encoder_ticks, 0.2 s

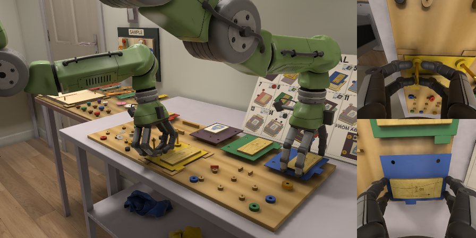R joints 8 21 27 35 149 101 141, 588 -265 838, 0 0 -100, 100 1 0, 119, tips 18 -67 147, 18 68 147, -18 68 147, -18 -67 147. L joints -20 -17 22 91 48 -111 -123, 371 37 825, 0 -22 -98, 100 1 0, 14, tips 18 15 131, 18 -15 131, -18 -10 129, -18 10 129. Torso joints 815. Base. Camera -100 -529 1183, 66 68 -33, 71 -70 -2
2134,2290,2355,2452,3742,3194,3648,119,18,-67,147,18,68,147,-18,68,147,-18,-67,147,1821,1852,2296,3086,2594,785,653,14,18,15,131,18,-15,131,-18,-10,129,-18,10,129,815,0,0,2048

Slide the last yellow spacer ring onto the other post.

2134,2290,2355,2452,3742,3194,3647,110,18,-63,147,18,63,147,-18,63,147,-18,-63,147,1820,1851,2298,3088,2597,781,657,14,18,16,131,18,-16,131,-18,-10,129,-18,11,129,815,0,0,2048
